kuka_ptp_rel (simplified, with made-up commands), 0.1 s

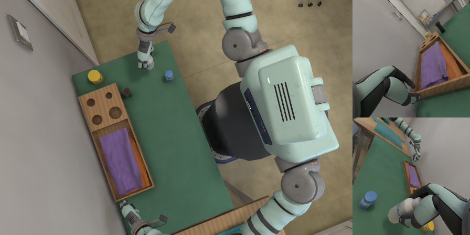R joints 55 121 -59 129 140 -40 -28, 370 -345 169, 0 0 -100, 67 74 0, 33, tips 12 16 104, 17 61 105, 3 61 105. L joints 61 43 -42 69 111 -59 -27, 637 131 73, 14 -24 -96, -47 84 -27, 7, tips 12 -26 105, 13 -53 105, 5 -37 63. Torso joints 224. Base. Camera 386 -3 1165, -4 -10 -99, -93 36 0

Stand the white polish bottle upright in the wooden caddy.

R: PTP_REL {A1 0.70, A2 -5.76, A3 2.44, A4 -3.31, A5 -3.58, A6 -3.99, A7 5.00}
R: GRIP(17.6)
L: PTP_REL {A1 -0.06, A2 0.11, A3 0.00, A4 0.22, A5 -0.05, A6 0.05, A7 0.10}
L: GRIP(6.8)
